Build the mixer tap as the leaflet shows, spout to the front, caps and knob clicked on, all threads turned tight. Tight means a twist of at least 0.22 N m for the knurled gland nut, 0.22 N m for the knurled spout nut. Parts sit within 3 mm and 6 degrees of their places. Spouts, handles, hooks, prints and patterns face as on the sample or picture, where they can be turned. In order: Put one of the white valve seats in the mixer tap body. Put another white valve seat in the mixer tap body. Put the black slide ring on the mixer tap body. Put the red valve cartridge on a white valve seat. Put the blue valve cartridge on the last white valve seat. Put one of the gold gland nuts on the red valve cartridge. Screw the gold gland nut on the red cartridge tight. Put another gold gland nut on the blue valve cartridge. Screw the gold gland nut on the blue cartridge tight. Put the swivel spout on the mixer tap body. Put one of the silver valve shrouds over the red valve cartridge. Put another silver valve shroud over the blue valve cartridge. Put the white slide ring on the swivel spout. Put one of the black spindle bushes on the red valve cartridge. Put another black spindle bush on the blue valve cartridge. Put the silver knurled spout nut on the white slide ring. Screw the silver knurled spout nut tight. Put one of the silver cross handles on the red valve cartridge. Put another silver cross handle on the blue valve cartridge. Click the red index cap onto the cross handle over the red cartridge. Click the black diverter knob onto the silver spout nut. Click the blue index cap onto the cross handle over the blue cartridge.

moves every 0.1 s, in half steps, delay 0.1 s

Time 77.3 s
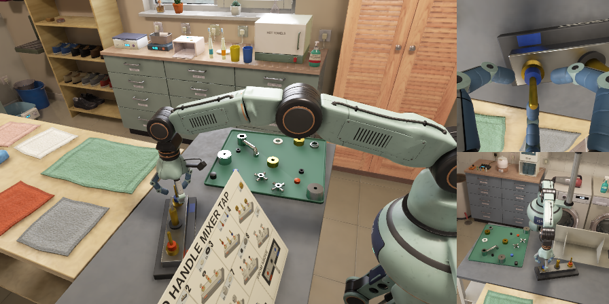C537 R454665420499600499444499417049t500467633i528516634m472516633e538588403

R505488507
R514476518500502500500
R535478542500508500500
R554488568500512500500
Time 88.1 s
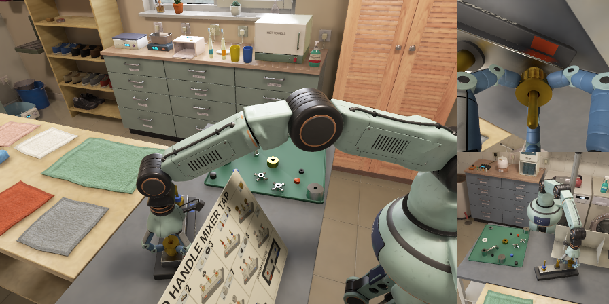C537 R456670375500600503470503405037t500475632i523514632m476515632e538582379

R500504500500610500500
R500504500499610499500
R500504500499612499500
R500504500501610499500
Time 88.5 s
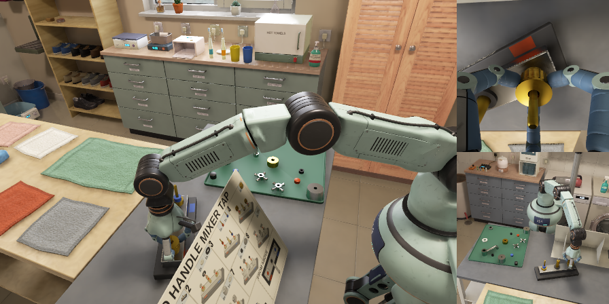C537 R457670375502600502409502458037t500475632i523514632m476515632e538583379

R500504500500610497500
R499504501499610499500
R499504501499610499500
R499504501500610497500
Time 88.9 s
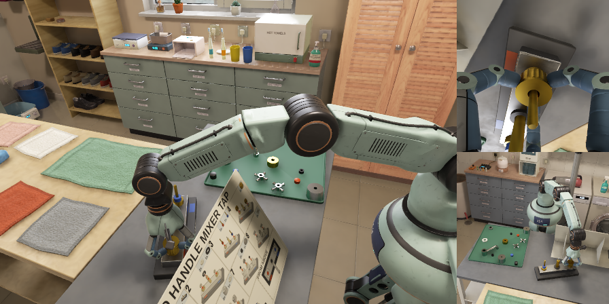C537 R456670375503600499407503538037t500475632i523514632m477515632e538584380

R499504501500612497500
R499504501500612500500
R500504503500610500500
R500504503499610499500
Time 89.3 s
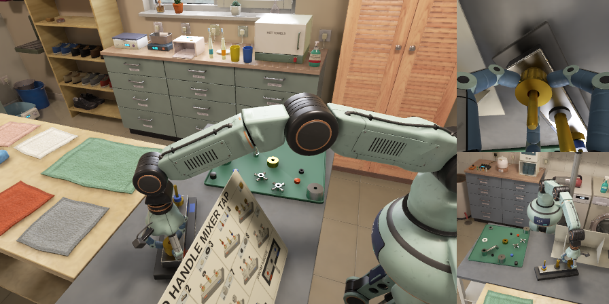C537 R456670375501600498465503594037t500475632i523514632m477515632e538582380

R500504503499612499500
R500504503499610499500
R500504503499610499500
R500504503499610499500
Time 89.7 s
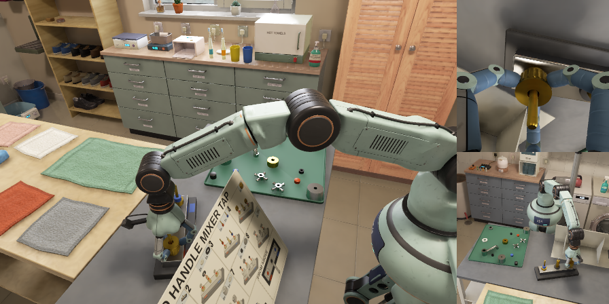C537 R456670375499600497546503589037t500475632i523514632m476515632e539581381

R500504503499610499500
R500504503499602499500
R500504503499564499500
R501504501500524500500
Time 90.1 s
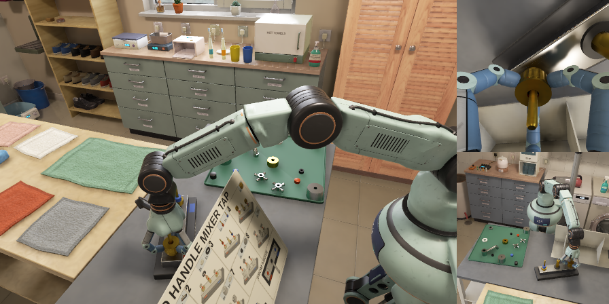C537 R456670375497600498594503533037t500475632i523514632m476514632e539580381

hold
hold
R501504501499498499500t500512493i486492493m514491493
R501504501499494499500t500504498i495497498m505497498
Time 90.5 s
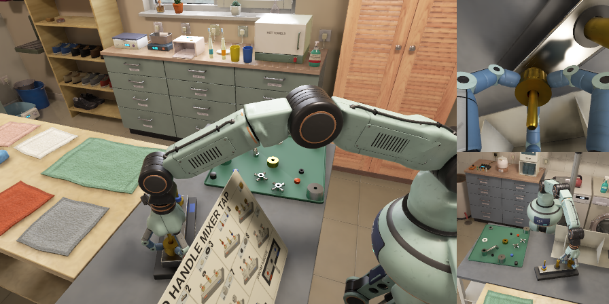C537 R456670375497600498596503529037t500475632i523514632m476514632e539579381

R501504501500482500500t500499500i501500500m499500500
R501504501501464501500t500497500i503501500m498502500
R500504500501430501500t500497500i503501500m498502500
R500502500503400503500i502501500
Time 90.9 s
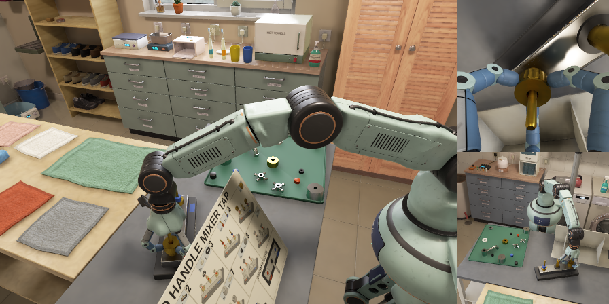C537 R456671375497600498587503548042t500472633i524515632m474515632e539580381

R501500501503388503500
R501498501504386501500t500499500m501500500
R500500500504384501500
R500500500503384503500
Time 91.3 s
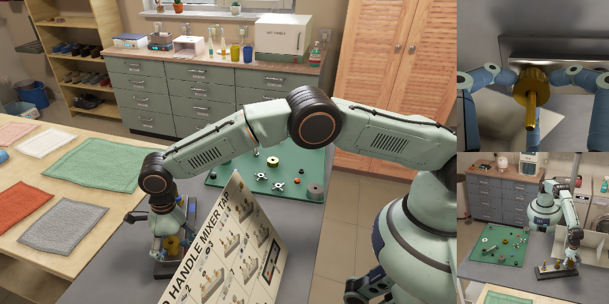C537 R456671375498600499532502595045t500470633i525516632m473516632e539580381

R500498500503384503500
R500498500501384501500
R500500500501386501500
R500500500503386503500i501500500
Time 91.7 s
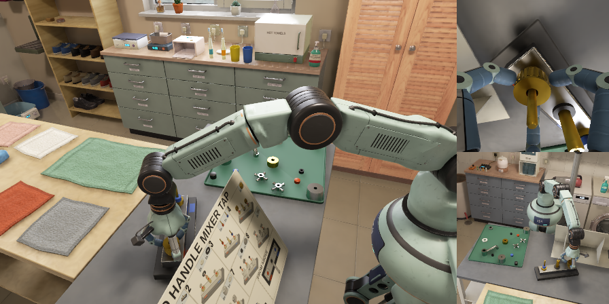C537 R456670375498600499448500585045t500469633i525516632m474516632e539580380

R500498500503384503500m499500500
R500500500503384500500
R500500500503386500500
R500500500501386501500i500500501
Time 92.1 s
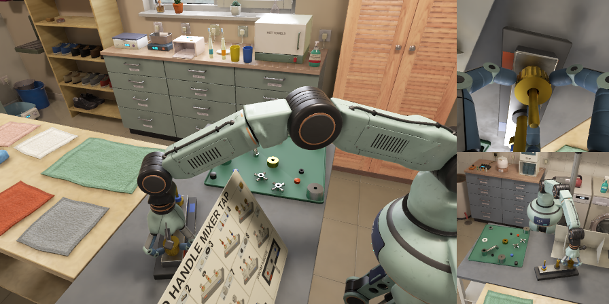C537 R456670375499600499400499503046t500469633i526516632m473516632e539580380

R500498500501384501500t500499500
R500500500501384501500
R501500499501384501500
R500500500501386501500
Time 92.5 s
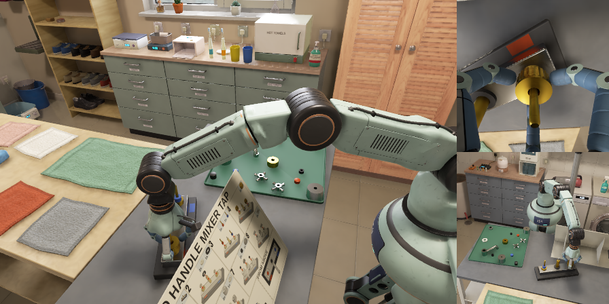C537 R456670375499600499433499426046t500469633i526516633m473516632e539580380

R500498500501384501500
R501500501501386501500i501500500
R500500500501384501500
R500500500501384501500
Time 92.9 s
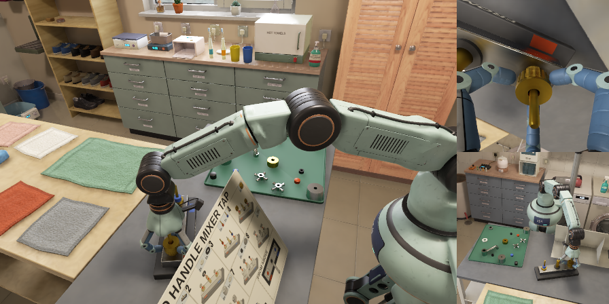C537 R456670375499600499514499401047t500469633i527516633m473516632e539581380

R500500500501384501500
R500498500501386501500
R501498499501386501500
R500500500501392501500
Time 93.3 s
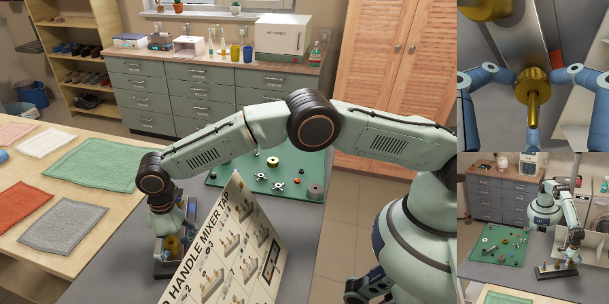C537 R456670375500600500585500448047t500469633i527516633m473516632e539581380

R500500500500434500500
R500500500500476500500
hold
hold
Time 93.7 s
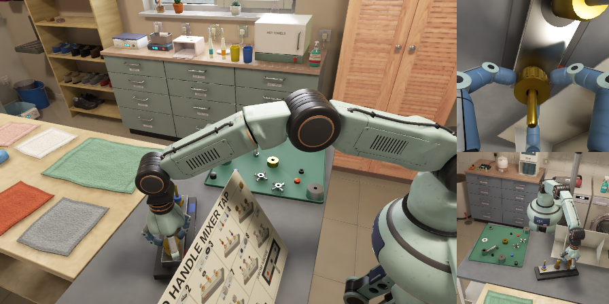C537 R456670375500600500599500487047t500469633i527516633m473516632e539581380

R500500500500504500500t500504500i495497500m504497501
R500500500500506500500
R500500500500506500500m504497500
R500500500500510500500i495497500m499500500
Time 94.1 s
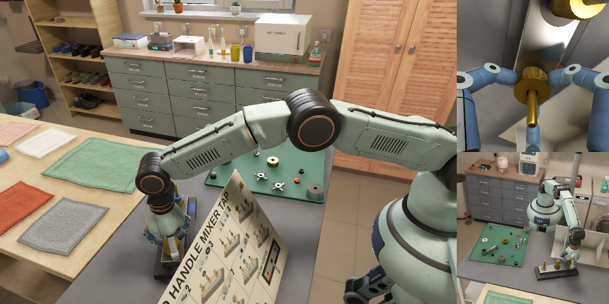C537 R456670375500600500599500484041t500471633i524514633m475515633e539581380

R500500500500524500500t500506497i493496496m507496496
R500502500500544500500t500511495i487493492m514492492
R500502500500574500500t500511495m514491492
R500500500499600499500
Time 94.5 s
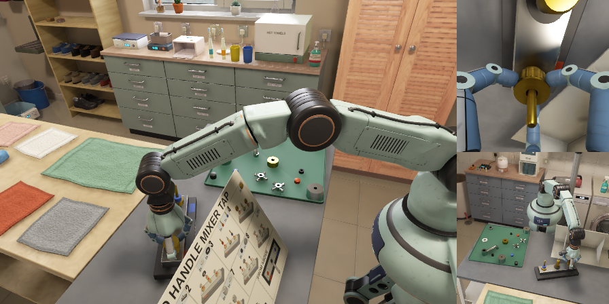C537 R456670375500600500591500458038t500473632i522512632m476515632e539581380

R500500500499612499500i487493492m513490492
R499500501500614497500t500512495i485492491m515489491
R499500501500614497500t500513493i484491489m517488489
R499500501500614500500i483491488
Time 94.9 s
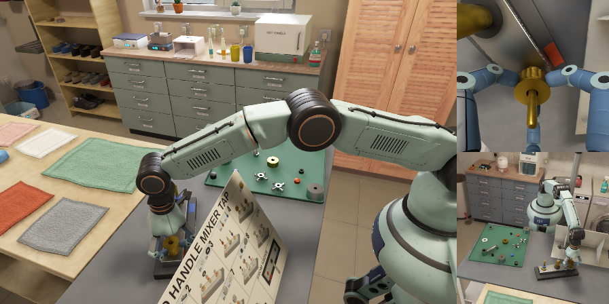C537 R456670375500600500530500405037t500474632i522513632m477515632e539581380

R499500501500614500500
R499500501499616499500m517487489
R499500501499616499500
R499500501499614499500
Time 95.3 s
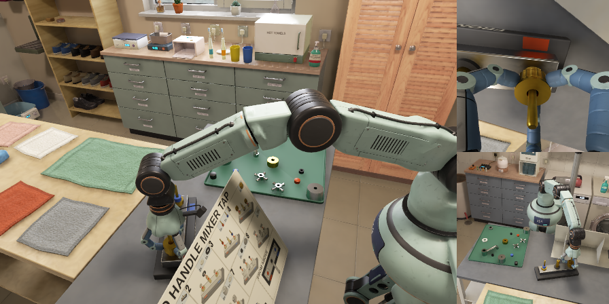C537 R456670375500600500456500410037t500474632i522513632m477515632e539581380

R499500501499614499500
R499500504500614500500
R499500504500616500500
R500500503499616499500
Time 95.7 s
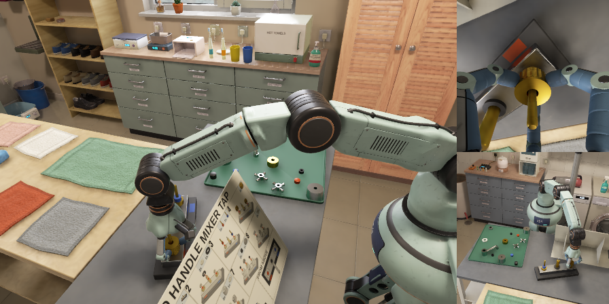C537 R456670375500600501401500486037t500474632i523512632m477515632e539581380

R500500503499616499500
R502500504500614500500i482492488m516486489
R502500504500616500500
R502500504500614500500
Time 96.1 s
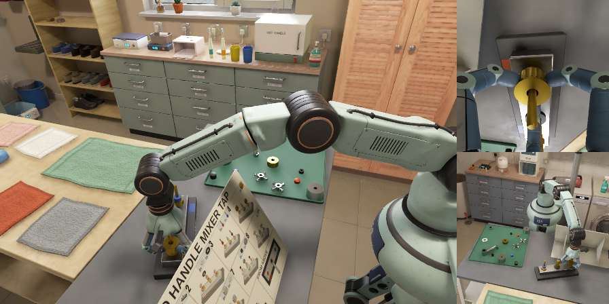C537 R456670375500600500426500567037t500473632i523512632m477515632e538581380

R503502503500614500500
R503502503499614499500
R503502503499616499500
R503502503500614500500
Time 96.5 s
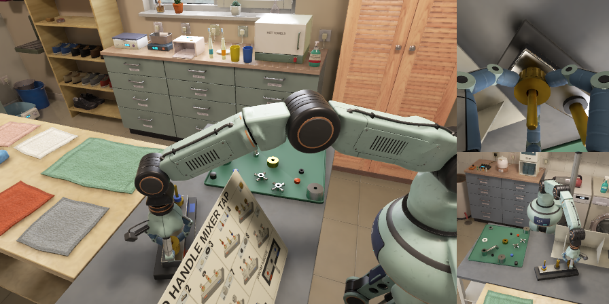C537 R456670375500600500504500600037t500473632i522512632m477515632e538582380

R503502500500614500500
R503502500501614499500
R503502500501614499500
R503502500500606500500
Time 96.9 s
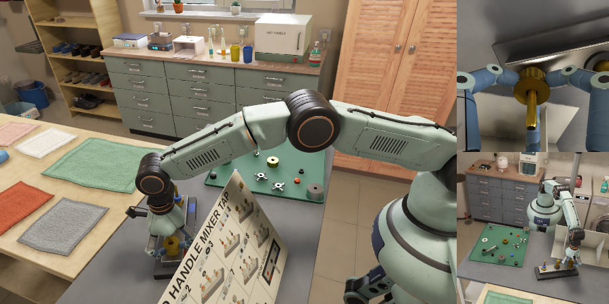C537 R456670375500600500579500562037t500473632i522512632m477514632e538581380

R501502499500568500500
hold
hold
Rt500514493i482493489m516486489
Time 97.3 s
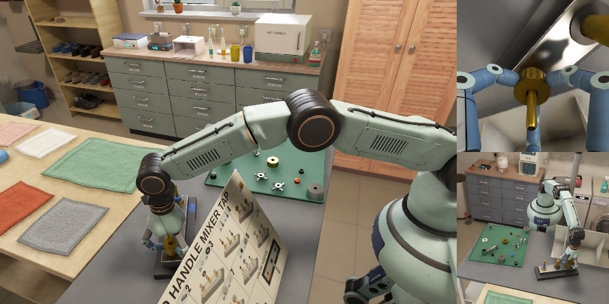C537 R456670375500600500597500525037t500473632i522512632m477514632e539581380

Rt500511495i486495493m513490493
Rt500504498i495498498m505496498
R500502500500494500500t500499500i501500500m499500500
R500502500500480500500t500496500i503501500m498501500
R500502500500464500500i503501500m498502500
R500500500500430500500
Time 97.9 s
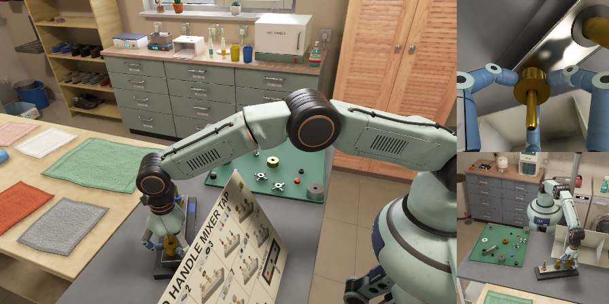C537 R456670375500600500595500532041t500471632i524513632m475515632e539581380

R500498500500400500500m499501500
R500500500501388501500i501501500
R500500500501384501500i501501500m500499500
R500500500500384500500i501501500m500499500
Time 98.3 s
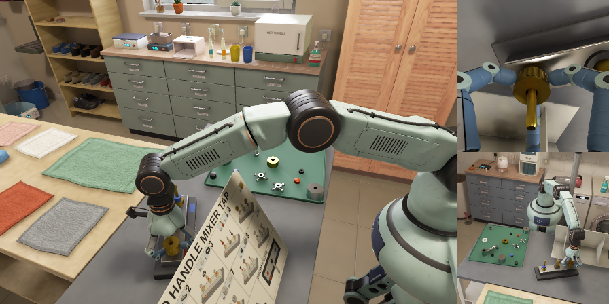C537 R456671375500600500544500590045t500469632i526514632m474516633e539581380

R500500500500384500500
R500500500499384501500
R500498500499384501500
R500500500501384501500m499500500
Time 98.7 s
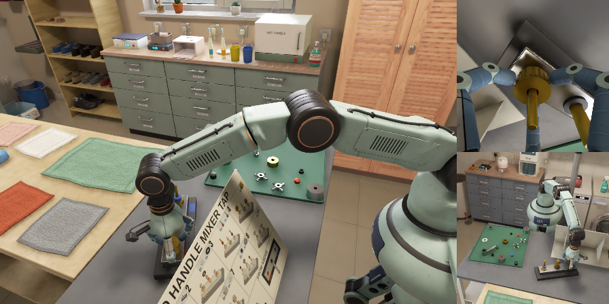C537 R456670375500600500459500591046t500469632i527515633m474516633e539581380

R500500500501384501500
R500500500500384500500
R500500500500384500500
R500500500500386500500
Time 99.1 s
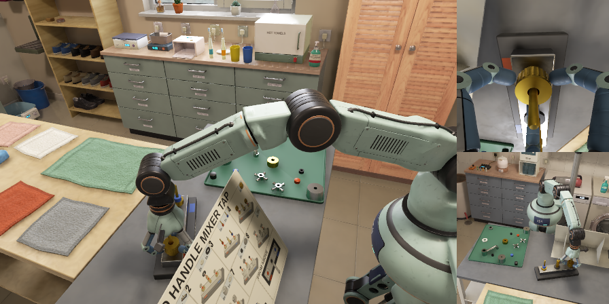C537 R456670375500600500404500526046t500469632i527515633m473516633e539581380

R500500500500386500500
R500500500500384500500
R500500500501384501500
R500500500500384503500
